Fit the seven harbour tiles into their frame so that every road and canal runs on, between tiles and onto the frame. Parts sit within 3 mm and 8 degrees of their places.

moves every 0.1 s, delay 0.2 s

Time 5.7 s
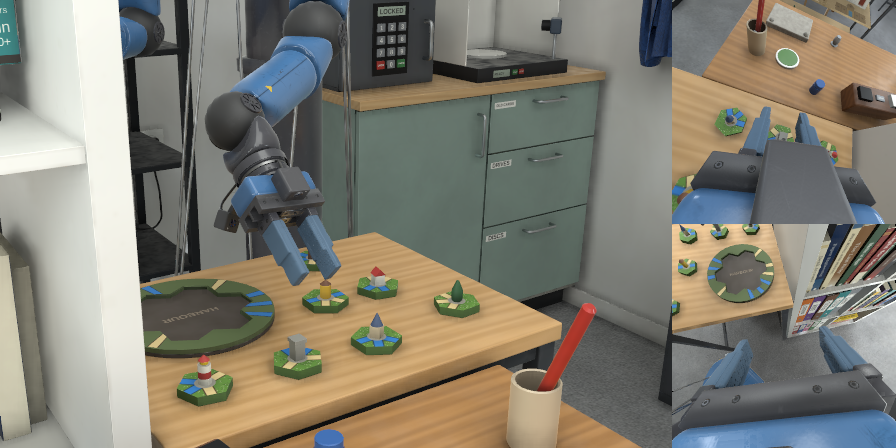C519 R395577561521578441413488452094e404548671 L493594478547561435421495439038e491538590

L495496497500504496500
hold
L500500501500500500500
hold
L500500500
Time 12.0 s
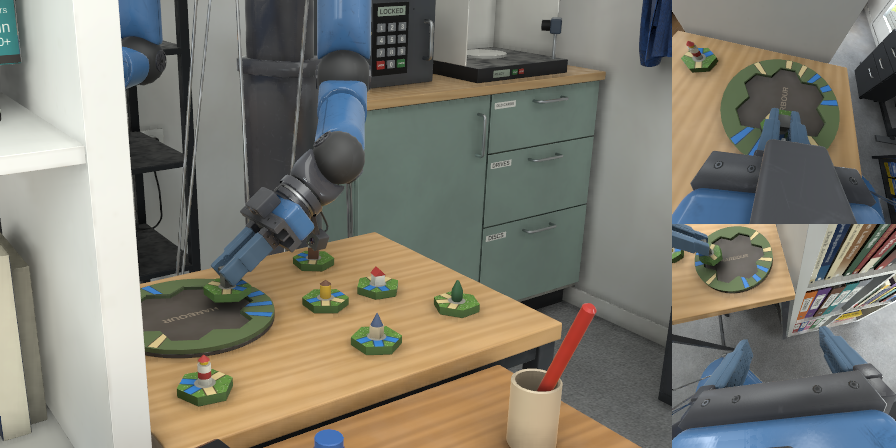C519 R395591561521578441413488452094e404561672 L462612518433558453443501582016e503561624

L500505500
L500505500
L501504500
L501504501
L501503501
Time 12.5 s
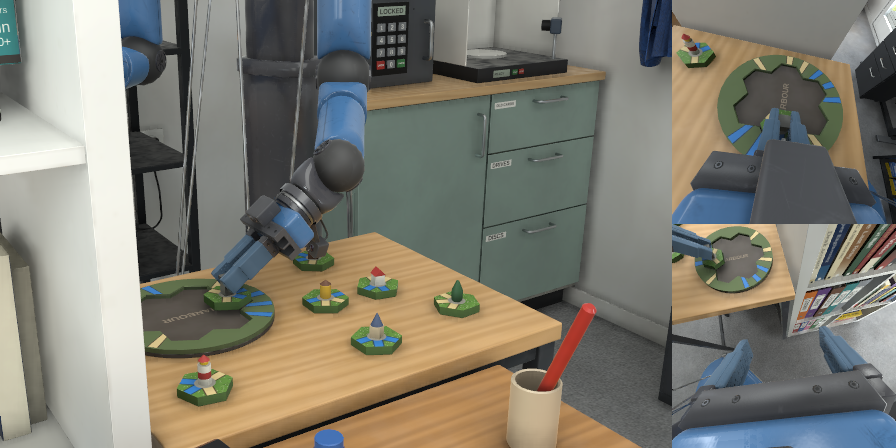C519 R395591561521578441413488452094e404561672 L462614518433558453443501582016e503561623

hold
hold
L500500500501500500522
hold
hold
hold
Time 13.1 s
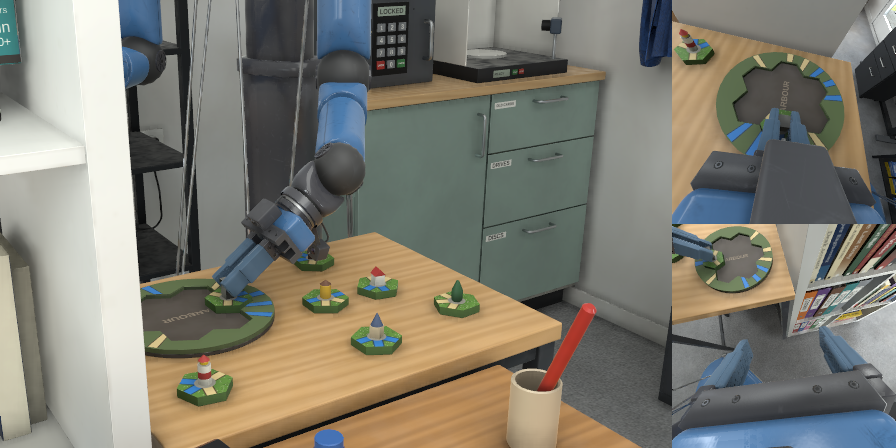C519 R395591561521578441413488452094e404561672 L462615518433558454443500582016e503561623

hold
hold
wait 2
L500495500
L500490500
L500485501
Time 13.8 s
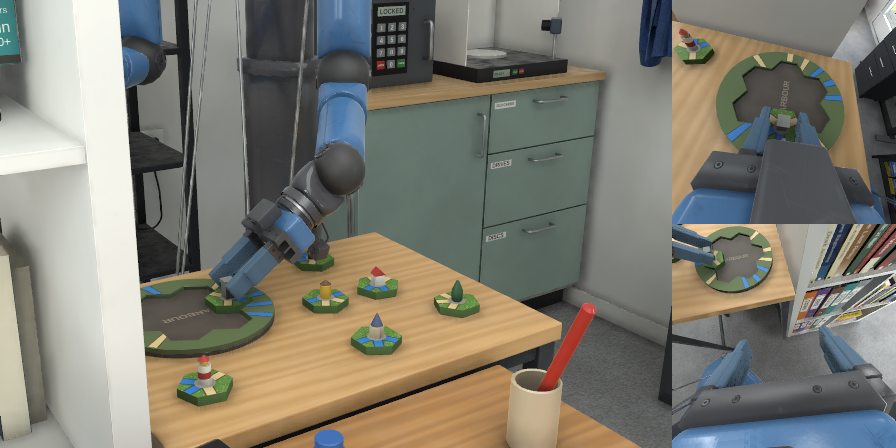C519 R395591561521578441413488452094e404561672 L462614518433558454443500582038e503561623

L502482501
L508485503500501500500
L515489505500502500500
L524494507500504500500
L532498509500504500500
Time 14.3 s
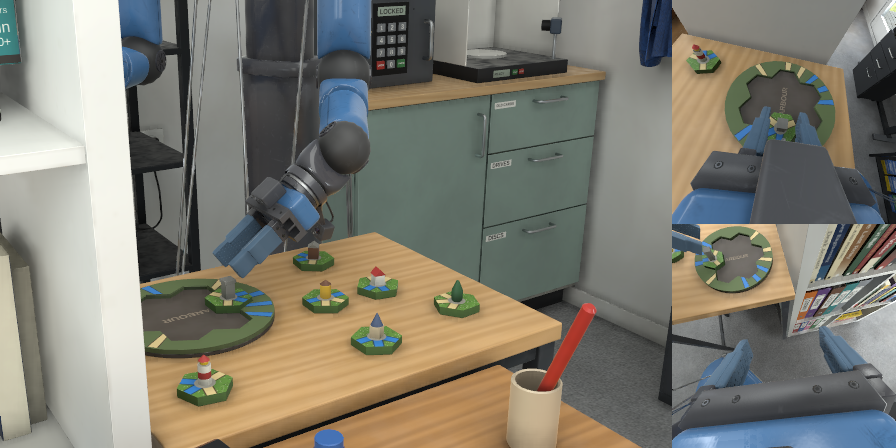C519 R395591561521578441413488452094e404561671 L466607520433559455444500583038e503561625

L537500511500504500500
L540500513500505499500
L542500513500505499500
L543501513501504500500
L543501513501504500500
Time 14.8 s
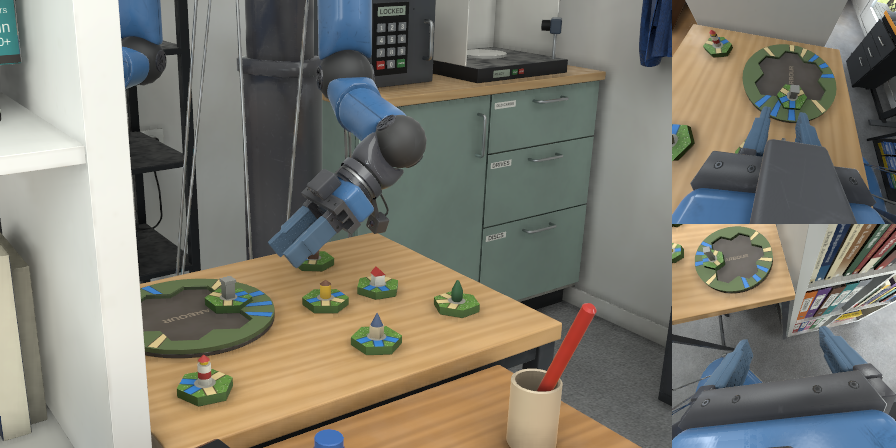C519 R395591561521578441413488452094e404561671 L487606526429559461452501588038e504561625

L542501513500505499500
L538502512501505499500
L534503511501504499500
L527502508500504499500
L519501506500503499500
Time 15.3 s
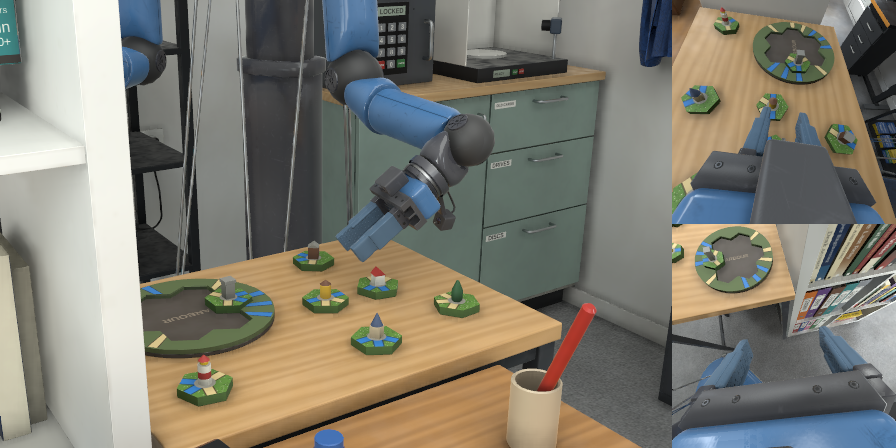C519 R395591561521578441413488452094e404561672 L510607534427560468460500591038e509561619

L510501503
hold
hold
hold
hold
L500503500
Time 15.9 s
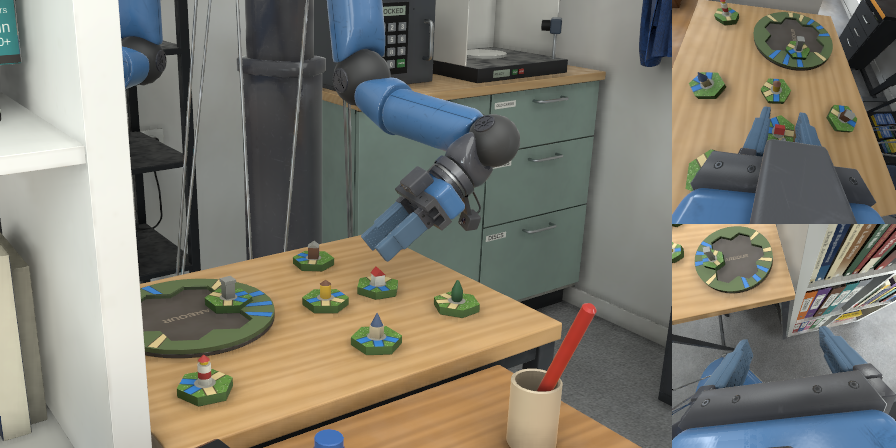C519 R395591561521578441413488452094e404561672 L514607535426560469461500592038e511560618

L500508500
L500513500
L500516500500501500500
L500515500
L500512500500500500462
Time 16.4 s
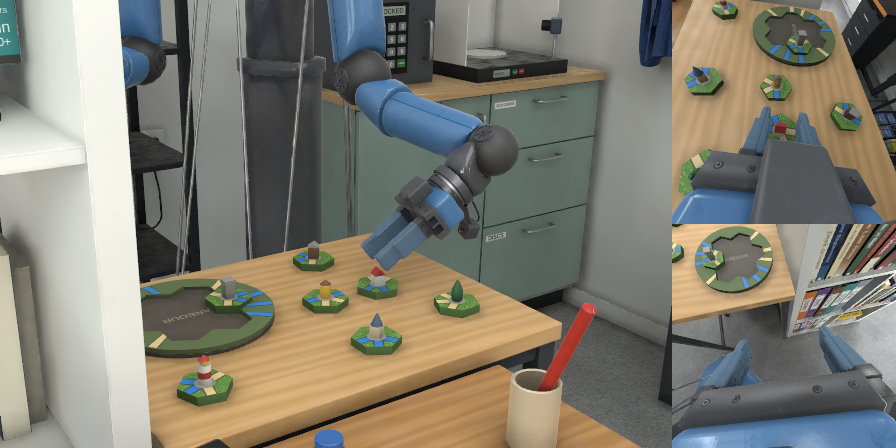C519 R395591561521578441413488452094e404561672 L514614535426560470462500593038e512560616

L500508500
L501504500
hold
hold
hold
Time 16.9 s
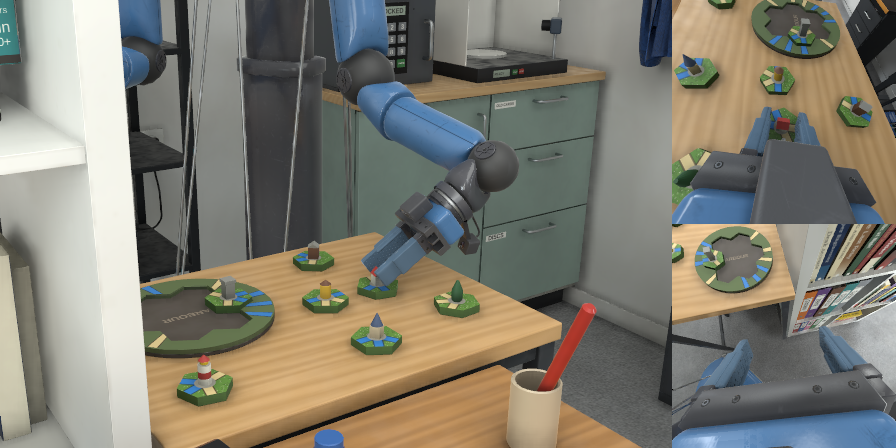C519 R395591561521578441413488452094e404561671 L514617535426560470462500593017e513560615

hold
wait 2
L500495500
L499488500500499500500
L494480497500495500500
L489474494500490500500
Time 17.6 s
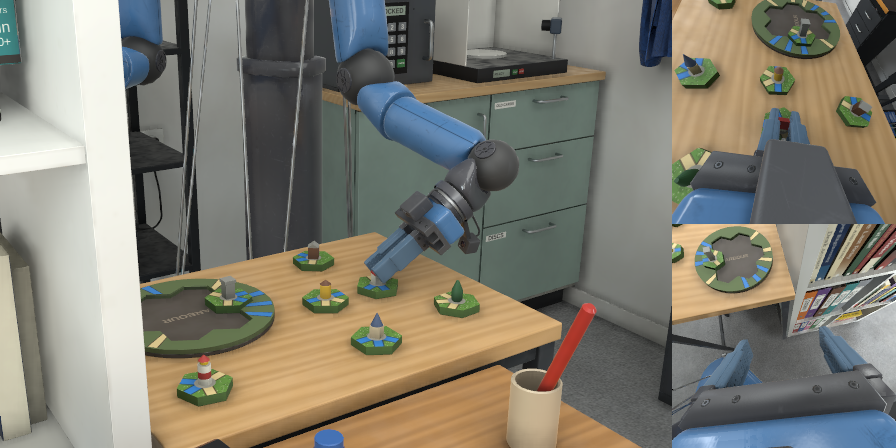C519 R395591561521578441413488452094e404561671 L514615535426560469462500592016e512560616

L483468491500486500500
L478466489500483501500
L474468487500482501500
L471471486499481501500
L471478485499481500500
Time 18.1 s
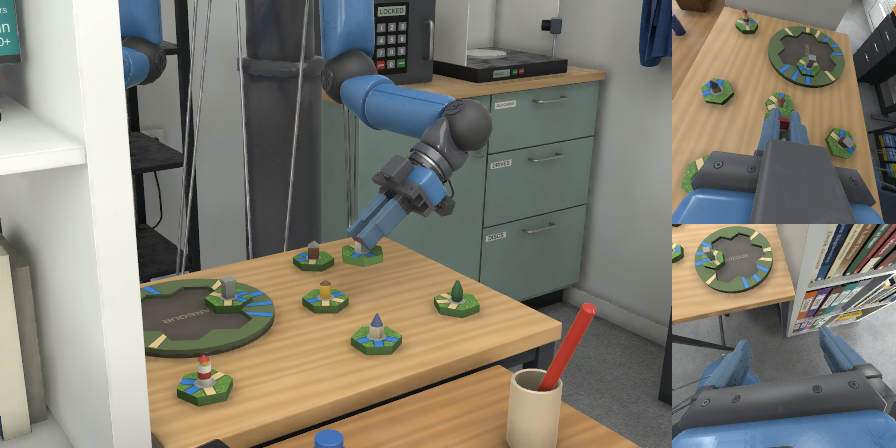C519 R395591561521578441413488452094e404561671 L506599530436561453440500580016e503561629

L472486485500481500500
L472493486500481501500
L472498487500481500500
L472501487500481500500
L472501487500481500500
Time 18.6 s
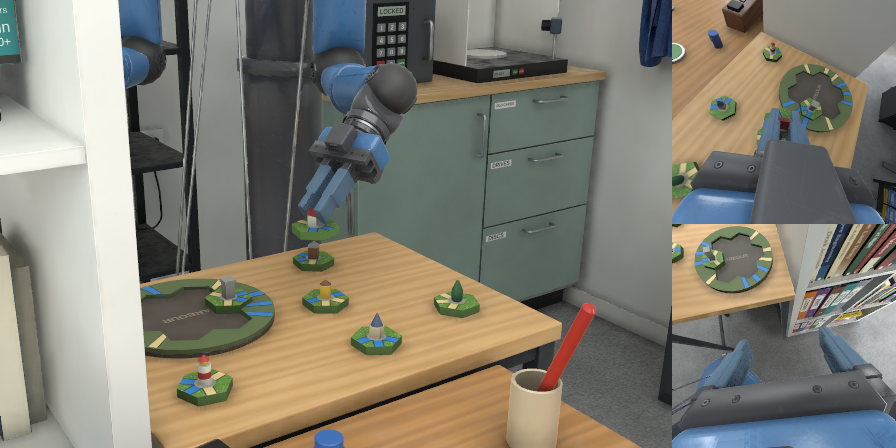C519 R395591561521578441413488452094e404561671 L488591521460561432414500550016e502560641

L472501487500482500500
L472500487500482500500
L472500487500481501500
L473500488500481501500
L473499488500481500500
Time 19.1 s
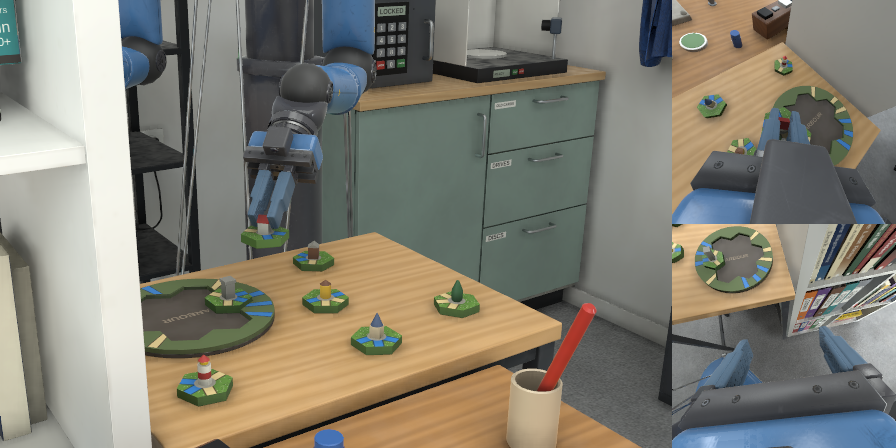C519 R395591561521578441413488452094e404561671 L472591514487561422401500517016e506561635

L473500488500481500500
L473504488500481500500
L473508489500480500500
L473514490500481500500
L473519490500481500500
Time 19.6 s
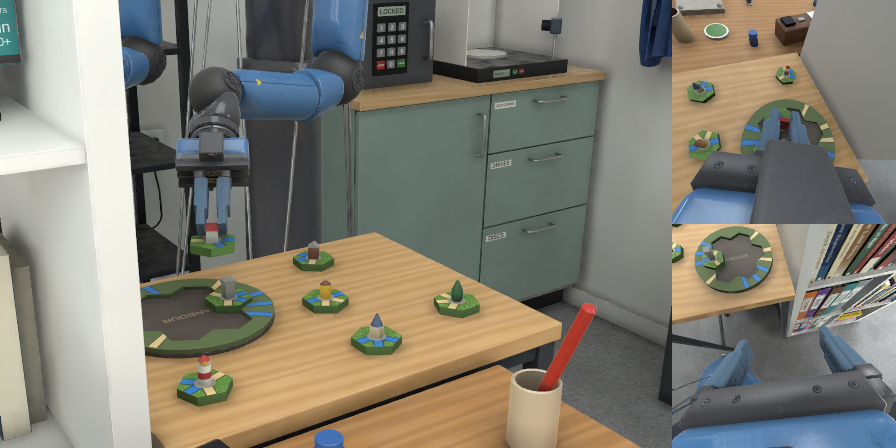C519 R395591561521578441413488452094e404561672 L456593507516560422402500480016e495560617

L475523491500481501500
L478525493500482501500
L483525495501485500500
L489522497501488500500
L495517499
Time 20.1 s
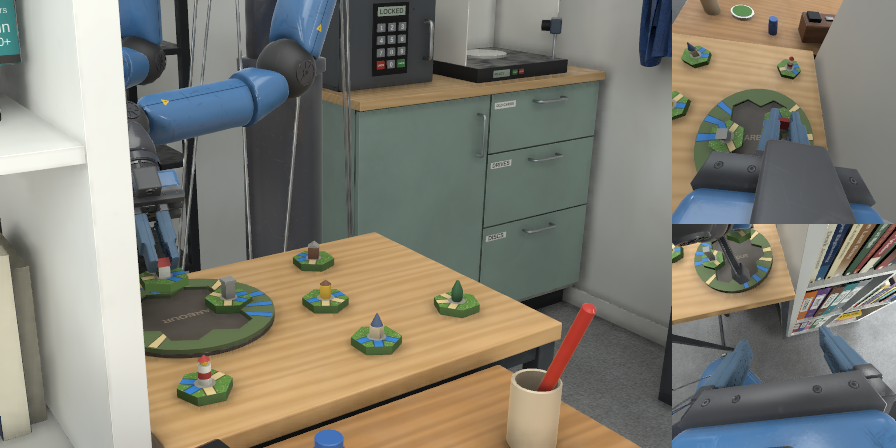C519 R395591561521578441413488452094e404561672 L444604503540559430413500450016e473551598

L499511501
L501505501500500501500
hold
hold
hold
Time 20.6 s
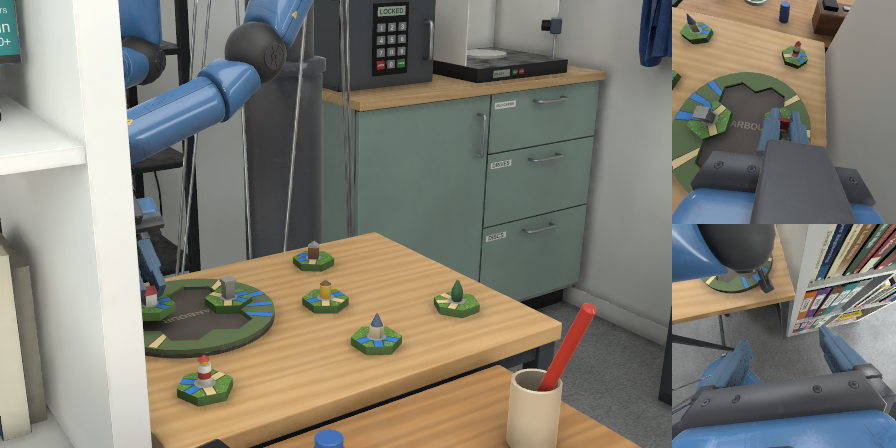C519 R395591561521578441413488452094e404561672 L442611502545560434418500443016e468547593

L500501500
L500502500
L500504500
L500505500
L500505500
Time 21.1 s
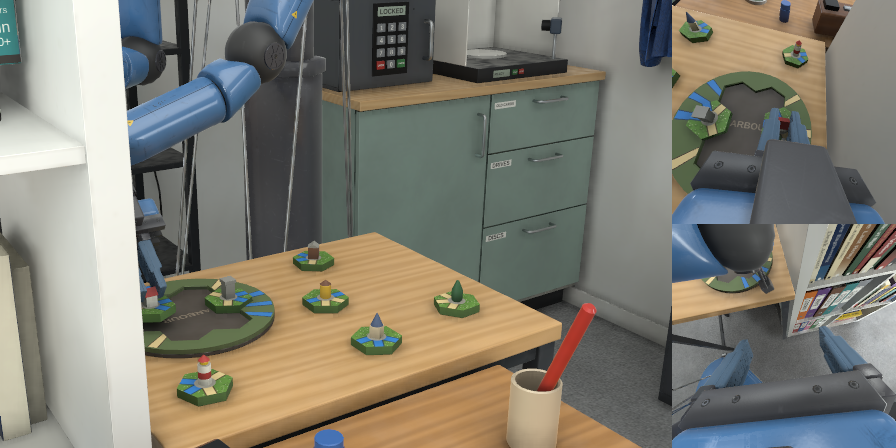C519 R395591561521578441413488452094e404561672 L442612502545560434418500443016e468546593

L500505500
L499504500
L499504500
L499504500
hold
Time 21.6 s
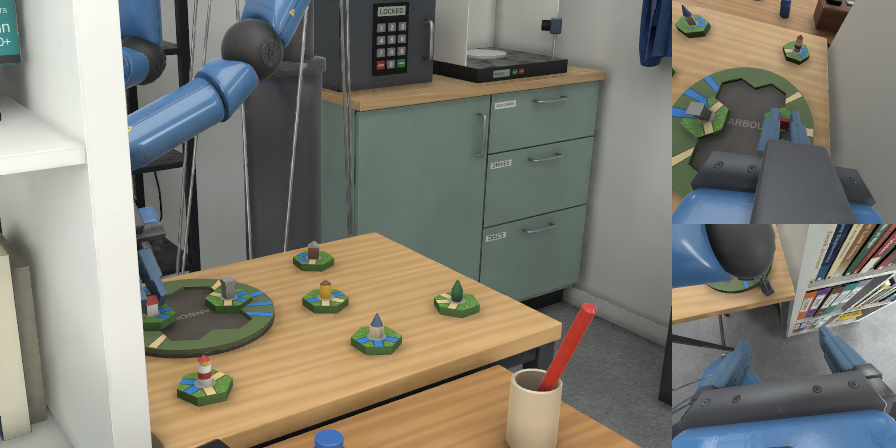C519 R395591561521578441413488452094e404561671 L442615502545560434418500443016e467545592

hold
L500500500500500500522
hold
hold
hold
